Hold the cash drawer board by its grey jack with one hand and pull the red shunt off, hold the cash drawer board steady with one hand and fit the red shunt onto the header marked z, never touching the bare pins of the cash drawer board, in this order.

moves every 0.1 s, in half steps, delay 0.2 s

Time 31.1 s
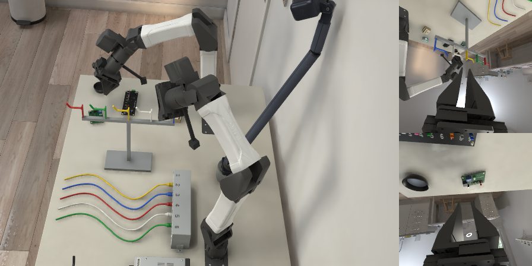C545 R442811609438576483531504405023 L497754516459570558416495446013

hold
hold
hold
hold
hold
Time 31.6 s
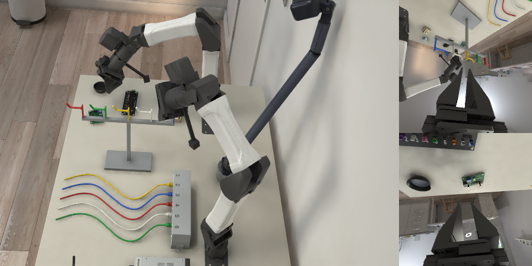C545 R444811610438576482532504405023 L497754516459570558416495446013

hold
hold
hold
hold
hold
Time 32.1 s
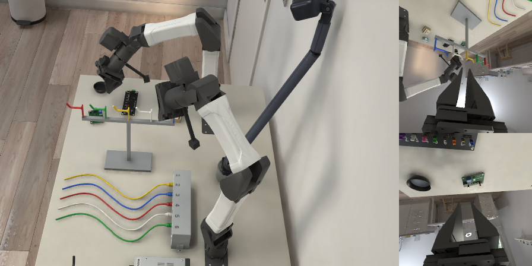C545 R444811610438576482532504405023 L497754516459570558416495446013

done
